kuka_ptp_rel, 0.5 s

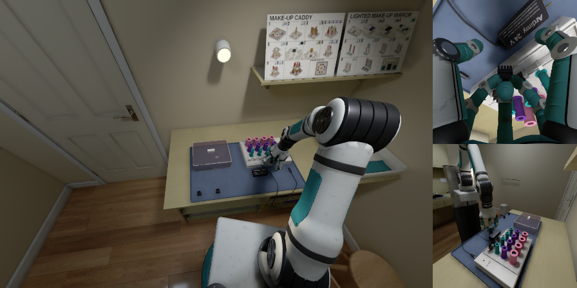R joints 9 31 111 4 33 -24, 572 -71 127, 9 3 -100, 98 19 9, 47, tips 0 -61 147, 72 -24 147, 9 10 144, 12 -17 99, -11 -6 145. Torso joints 745. Base. Camera 19 198 868, 64 10 -76, 16 -99 0

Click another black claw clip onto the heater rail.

PTP_REL {A1 -3.83, A2 2.75, A3 -7.66, A4 -0.14, A5 6.09, A6 -23.00}
GRIP(33.1)
